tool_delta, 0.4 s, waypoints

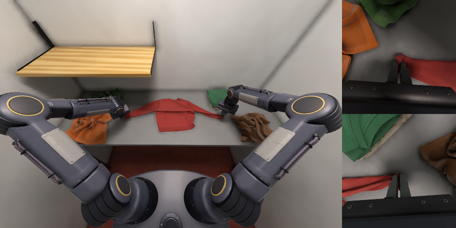R 357 630 480, 5 100 7, 84 0 -55, 5. L -340 639 482, -23 90 37, 84 -1 54, 5. Base. Head 0 52. Camera 1468, 0 79 61, 100 0 0

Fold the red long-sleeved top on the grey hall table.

R484482473500500499495 L500500500500500500502 B500500500 E501499
